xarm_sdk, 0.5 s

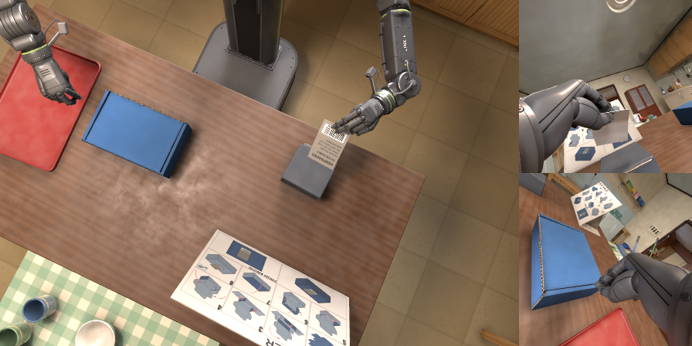R 515 -219 152, 15 15 -98, 69 70 21, 0, tips 12 38 103, 20 41 105, 4 42 105, -8 35 51, -18 33 46. L 319 430 180, 70 -56 -44, -50 4 -86, 0, tips 12 -35 103, 19 -43 105, 5 -46 105, -8 -35 48, -18 -34 44. Base. Camera 607 341 1047, -12 -5 -99, -41 91 1
right.set_servo_cartesian([514.7, -218.7, 151.7, 167.9, 0.0, 135.5])
right.set_gripper_position(0)
right.move_thumb(11.6, 37.6, 102.6)
right.move_index(20.3, 40.7, 105.1)
right.move_middle(3.6, 42.1, 105.4)
right.move_ring(-8.1, 34.5, 50.6)
right.move_little(-18.1, 33.3, 45.9)
left.set_servo_cartesian([319.1, 429.6, 180.5, -116.9, -14.5, -121.2])
left.set_gripper_position(0)
left.move_thumb(12.2, -35.5, 103.4)
left.move_index(19.2, -43.2, 105.2)
left.move_middle(5.0, -46.2, 104.5)
left.move_ring(-8.1, -34.5, 48.3)
left.move_little(-17.8, -34.0, 43.7)
base.move(0.0, 0.0, 0.0)

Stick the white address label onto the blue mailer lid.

right.set_servo_cartesian([530.9, -191.9, 149.2, 167.9, 0.0, 135.5])
right.move_thumb(11.9, 39.8, 102.4)
right.move_index(20.5, 40.7, 105.0)
right.move_middle(3.8, 41.3, 104.6)
right.move_ring(-8.2, 34.6, 50.4)
right.move_little(-18.0, 33.3, 45.9)
left.set_servo_cartesian([330.8, 398.1, 181.8, -116.6, -14.5, -121.4])
left.set_gripper_position(1)
left.move_thumb(14.2, -40.5, 101.6)
left.move_index(18.3, -38.3, 103.2)
left.move_middle(5.0, -44.3, 103.6)
left.move_ring(-8.9, -35.1, 47.8)
left.move_little(-17.5, -33.8, 43.9)
